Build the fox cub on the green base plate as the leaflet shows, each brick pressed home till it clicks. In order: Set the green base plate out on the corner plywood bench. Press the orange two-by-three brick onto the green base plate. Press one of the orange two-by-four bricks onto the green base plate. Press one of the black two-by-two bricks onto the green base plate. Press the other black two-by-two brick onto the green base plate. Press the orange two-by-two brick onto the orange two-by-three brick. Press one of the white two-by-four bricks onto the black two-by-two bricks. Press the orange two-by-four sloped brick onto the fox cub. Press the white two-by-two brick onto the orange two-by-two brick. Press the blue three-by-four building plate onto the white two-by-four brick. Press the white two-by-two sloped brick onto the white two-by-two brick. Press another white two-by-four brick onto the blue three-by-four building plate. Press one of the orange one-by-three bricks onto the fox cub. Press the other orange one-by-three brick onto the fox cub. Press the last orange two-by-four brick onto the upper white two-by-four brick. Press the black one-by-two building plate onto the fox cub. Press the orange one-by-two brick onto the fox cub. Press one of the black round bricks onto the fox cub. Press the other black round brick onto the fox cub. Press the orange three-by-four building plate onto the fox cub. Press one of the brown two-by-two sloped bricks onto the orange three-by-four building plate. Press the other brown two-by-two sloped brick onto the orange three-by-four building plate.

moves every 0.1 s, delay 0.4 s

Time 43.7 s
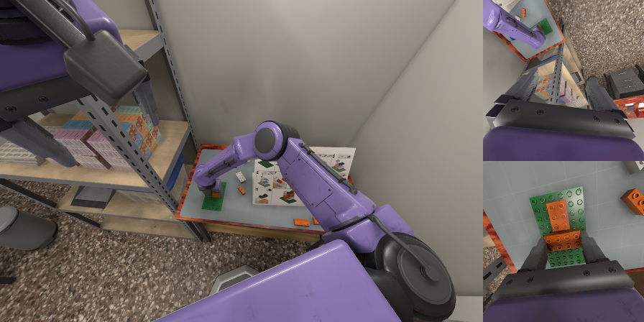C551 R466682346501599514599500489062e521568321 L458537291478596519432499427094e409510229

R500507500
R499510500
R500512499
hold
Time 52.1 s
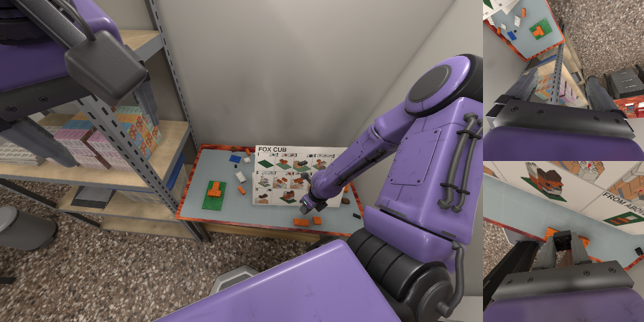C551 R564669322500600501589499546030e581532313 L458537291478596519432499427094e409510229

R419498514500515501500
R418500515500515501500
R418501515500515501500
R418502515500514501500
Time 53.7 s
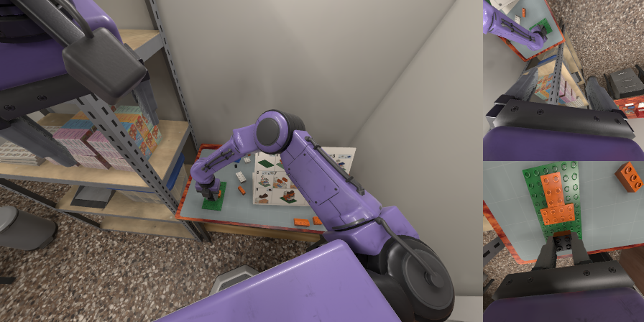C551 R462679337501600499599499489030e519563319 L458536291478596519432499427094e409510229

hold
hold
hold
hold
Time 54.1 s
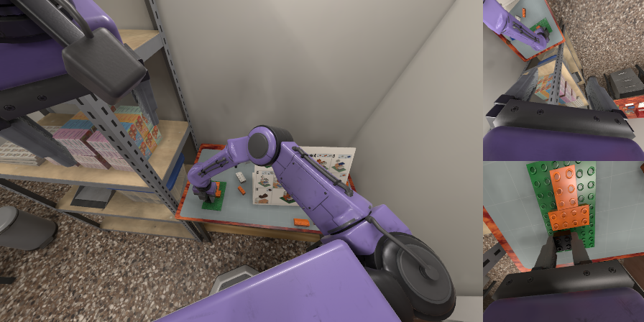C551 R460683338500600500599500489030e517569318 L458536291478596519432499427094e409510229

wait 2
R501501503
R501502505
R501503504
R501503502
R501505500
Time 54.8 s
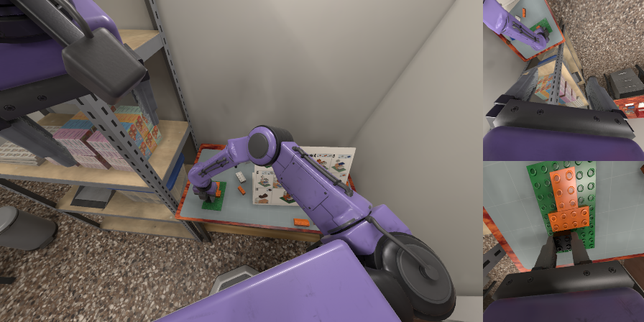C551 R461683339500600500599500489030e517569319 L458536291478596519432499427094e409510229

R500507500
R500510500
R500512500
R500513500
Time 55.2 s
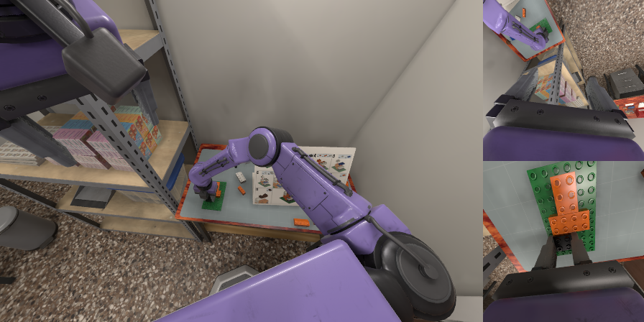C551 R461684339500600500599500489030e517570319 L458536291478596519432499427094e409510229

hold
hold
hold
R500505500
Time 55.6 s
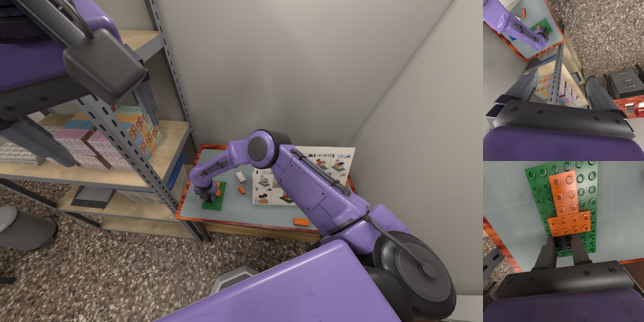C551 R461685340500600500599500489030e517572320 L458536291478595520432499427094e409510230

R500500499500500500510
R500499499500500500507
hold
hold
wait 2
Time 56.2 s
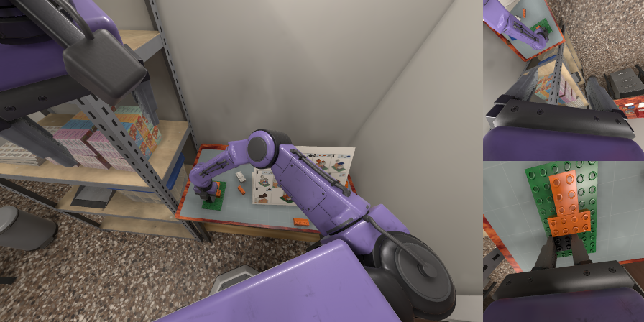C551 R461686339500600500599500489040e517571319 L458536291478596519432499427094e409510229

hold
hold
hold
R500484500500504500500
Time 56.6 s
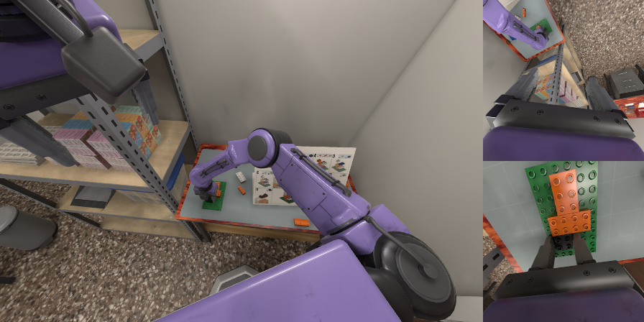C551 R461685339500600501599500489037e517571319 L458536291478596519432499427094e409510229

R501468499500509500500e505473501
R503452499500522500500e508457499
R506446498500533500500e509450495
R510446497500542500500
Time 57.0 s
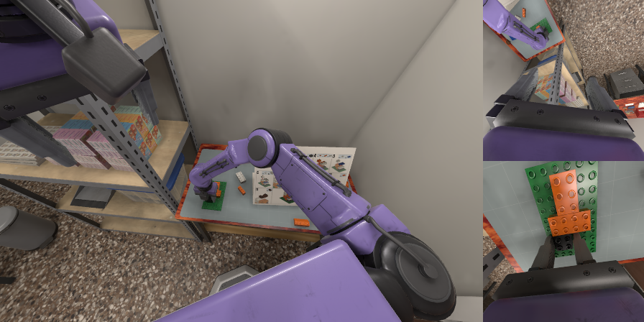C551 R461684339500600500599500488037e517570318 L458536291478596519432499427094e409510229

R513449496500546500500
R517455496499547500500
R520460496499548500500
R523464495499548500500
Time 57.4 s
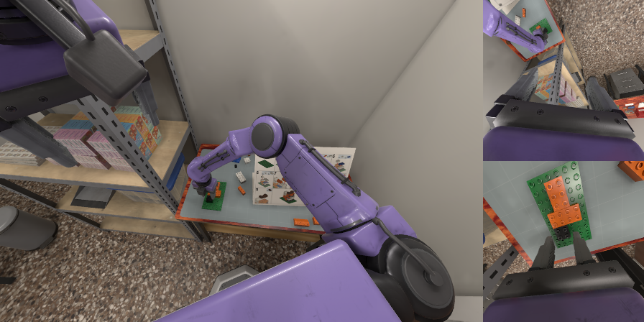C551 R463668339500600501591501458037e520554317 L458536291478596519432499427094e409510229

R526467495499548499500
R529470494499547499500
R532473494499547499500
R535476492500547500500
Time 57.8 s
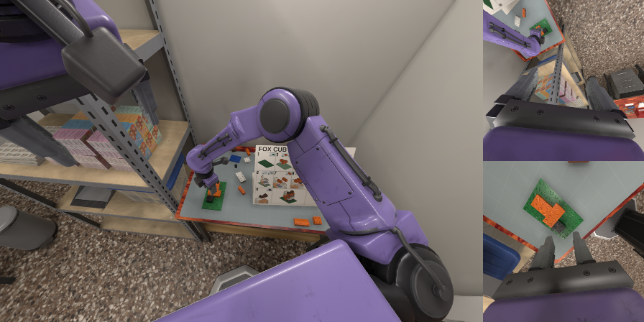C551 R468655338500600501561501421037e522539312 L458536291478596519432499427094e409510229

R539479492500548500500
R544483491500548500500
R548488490499546500500
R549497490499541500500
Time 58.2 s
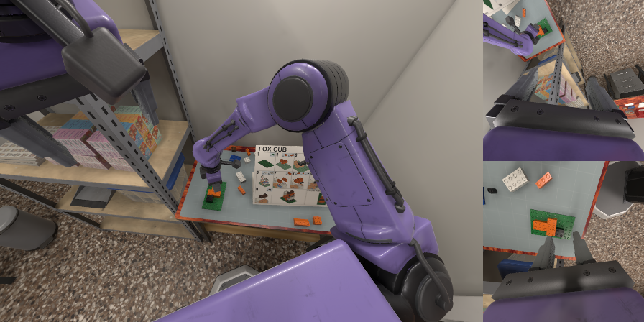C551 R479644335500600500505500400037e526527304 L458536291478596519432499427094e409510229

R545504491499534500500
R531506494500523500500
R516504497
hold
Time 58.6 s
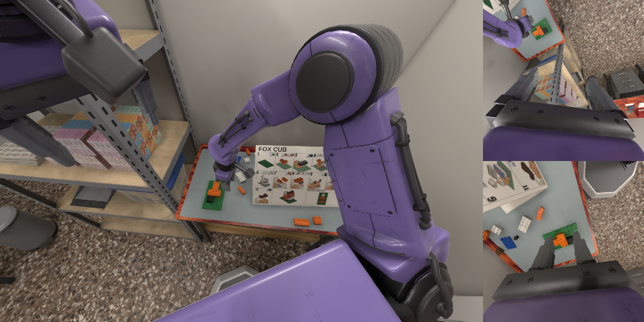C551 R494639332500600500453500412037e531518297 L458536291478596519432499427094e409510229

hold
R500500500
hold
B501500504
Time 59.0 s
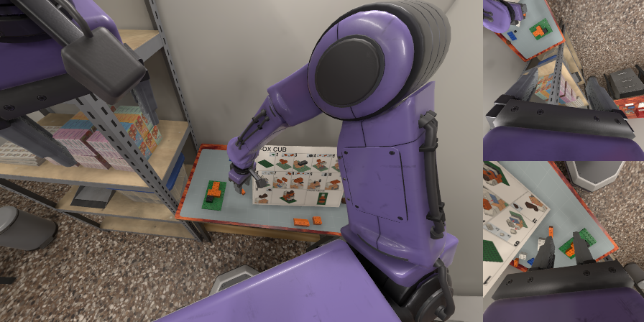C551 R502641331499600500436500423037e532516295 L458536291478596519432499427094e409510229

B504500517
B509500536
R498500500 B513501553
L496501501 B516501564
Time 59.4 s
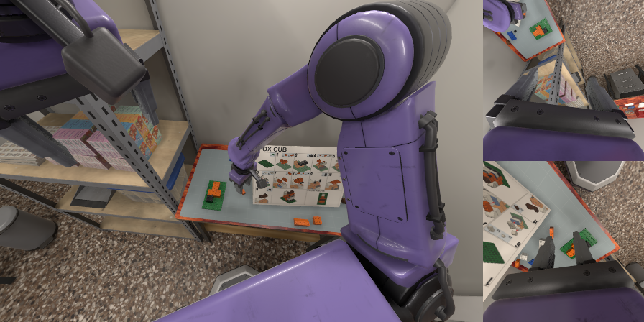C551 R502641331500600500436500423037e532516295 L458536291478596519432499427094e409510229

L496501501 B517501567
R498500500 L498500499 B516501563
B513501554
L502499498 B510500539
